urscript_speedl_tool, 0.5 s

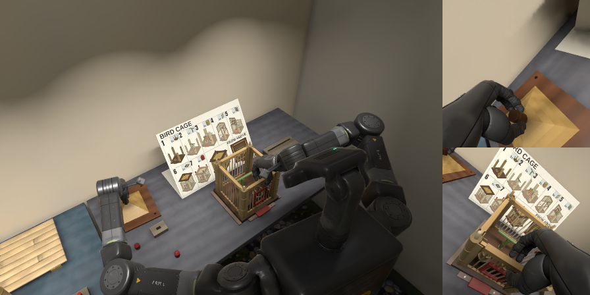R 134 830 705, -2 100 0, -58 -1 81, 23, tips 15 28 124, 24 66 126, 6 65 125, -10 40 66, -21 40 59. L -408 943 711, 0 100 0, 34 0 -94, 14, tips 15 -33 124, 24 -60 125, 6 -62 125, -9 -40 60, -21 -39 55. Base. Camera 1013, -1 68 73, 100 2 0

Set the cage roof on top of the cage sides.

speedl(in_tool([-0.046, 0.021, -0.074, 0.00, 0.00, -0.03]), a=5) # right
rq_move(184) # right
set_thumb([0.000, -0.003, 0.000]) # right
set_index([-0.002, 0.004, 0.000]) # right
set_middle([0.000, 0.006, 0.000]) # right
set_ring([0.000, 0.000, 0.000]) # right
set_little([0.001, -0.002, 0.001]) # right
speedl(in_tool([0.002, 0.001, -0.033, 0.00, 0.00, 0.00]), a=5) # left
rq_move(255) # left
set_thumb([0.000, 0.000, 0.000]) # left
set_index([0.000, 0.000, 0.000]) # left
set_middle([0.000, 0.000, 0.000]) # left
set_ring([-0.002, -0.002, -0.004]) # left
set_little([-0.001, -0.003, -0.005]) # left
set_base([0.000, 0.000, 0.000])
